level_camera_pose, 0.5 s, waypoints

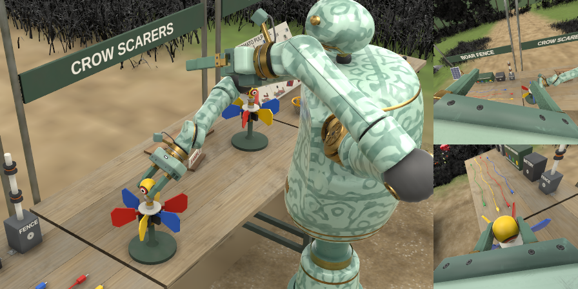R -204 993 1431, -64 58 -50, -62 0 79, 48. L -14 485 1129, -82 32 47, 57 42 71, 110. Base. Camera 1221, 0 51 86, 100 0 0
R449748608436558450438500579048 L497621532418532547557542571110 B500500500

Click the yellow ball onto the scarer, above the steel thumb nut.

R449748608436558450438500579074
